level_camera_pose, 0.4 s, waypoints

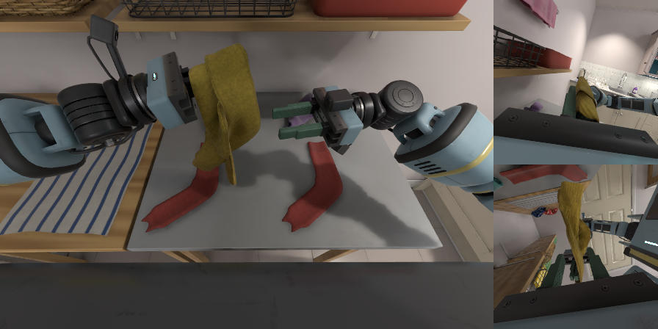R 65 249 262, -99 6 -15, 15 1 -99, 42. L -21 152 277, 93 -18 31, 31 -3 -95, 3. Base. Head 0 56. Camera 466, 0 83 56, 100 0 0
R516562316401506485515501401042 L495538319593482531531497405003 B500500500 E500500

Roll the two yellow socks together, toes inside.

R505562314401505487513501401038 L495538319594482531531497405006 E500499
